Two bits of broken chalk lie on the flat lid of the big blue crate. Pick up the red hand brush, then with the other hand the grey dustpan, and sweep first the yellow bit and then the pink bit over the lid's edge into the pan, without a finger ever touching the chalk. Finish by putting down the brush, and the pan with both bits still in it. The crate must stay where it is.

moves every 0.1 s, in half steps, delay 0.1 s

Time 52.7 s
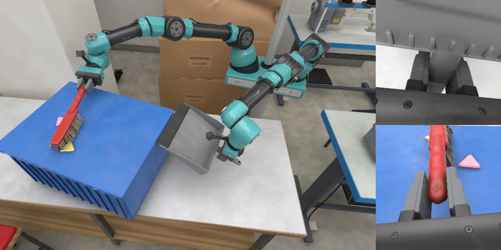C548 R398646423493512401401491506021 L537699382471595512536499593022

R543502509500474500500
R543500509502474500500
R541500509502474500500
R540500512502474500500
R540502514500476500500
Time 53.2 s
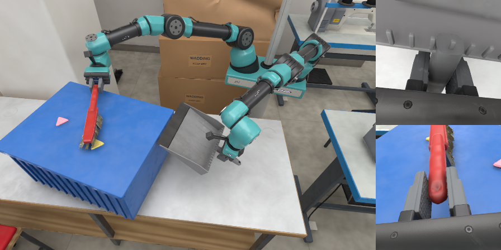C548 R409647426517511402402490482021 L537699382471595512536499593022

R545500517500478500500
R551500519502482500500
R565500522502488500500
R576500526
R576498530502506500500
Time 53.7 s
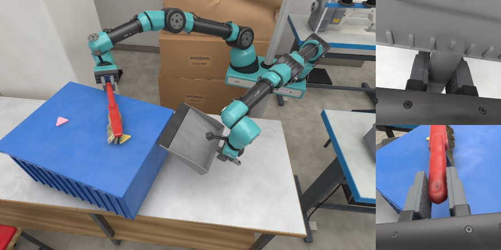C548 R423647430534510406407490465021 L537699382471595512536499593022

R576498530502512500500
R583500531502516500500
R595502530502518500500
R600502527502514500500
R597502521502506500500
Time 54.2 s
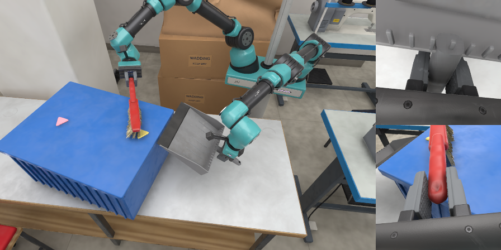C548 R445647438520511403403490479021 L537699382471595512536499593022

R589502515
R585500514
R579498513
R577494513
R565478508
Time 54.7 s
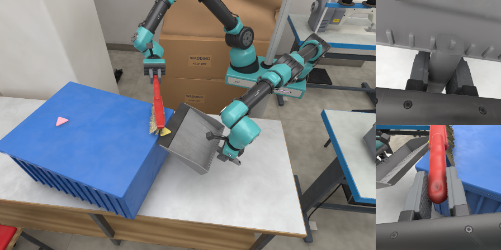C548 R469647443516511402402490483021 L537699382471595512536499593022

R549456499
R503452497496502501500
R446468504496506499500
R406482511498508498500
R392488512498510498500
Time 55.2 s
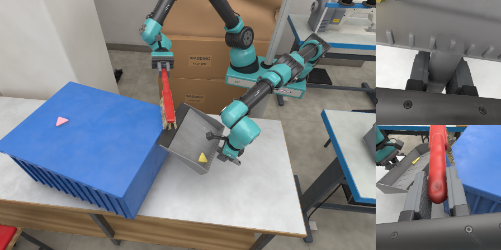C548 R474639444515512402402491484021 L537699382471595512536499593022

R388490511496512501500
R386494511496512501500
R388494511496512499500
R385496509496512499500
R388498511498512500500
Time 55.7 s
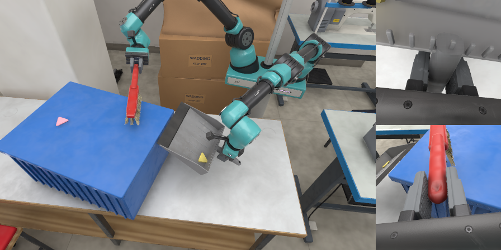C548 R444636447506512401401491493021 L537699382471595512536499593022

R388500511498512500500
R385502509496514501500
R385506508496514501500
R385508508496514501500
R387510509496516501500
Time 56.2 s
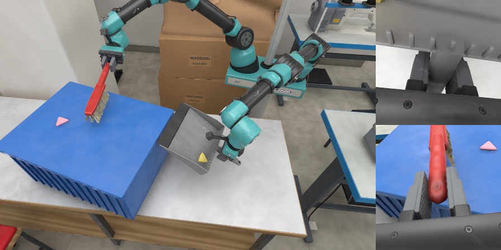C548 R413637450494512401401491504021 L537699382471595512536499593022

R387512507498516498500
R386512505498516498500
R400512504496516501500
R423510503497514503500
R451506501496510501500
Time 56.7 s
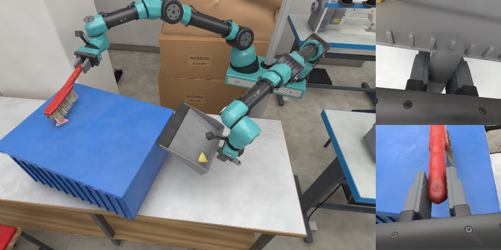C548 R386640451482513402402491517021 L537699382471595512536499593022

R477502499
hold
hold
hold
R493494497498496502500
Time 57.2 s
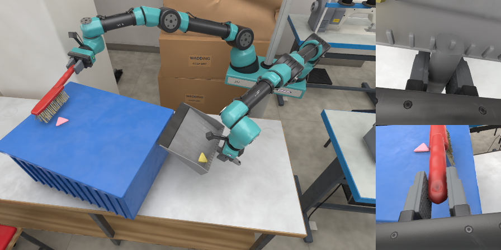C548 R378641452477512404403491522021 L537699382471595512536499593022

R488496494500494502500
R492512494500494500500
R503524495
R513526495496498501500
R523516495498498500500
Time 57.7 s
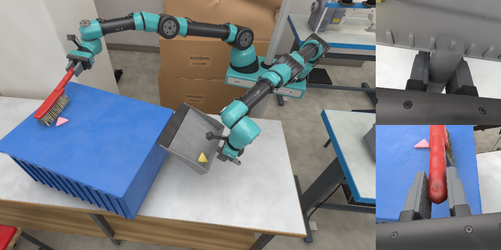C548 R377644451480513403402491518021 L537699382471595512536499593022

R531506493500496498500
R538502494502490500500
R536502494500482500500
R532502497500476500500
R539500499500478500500
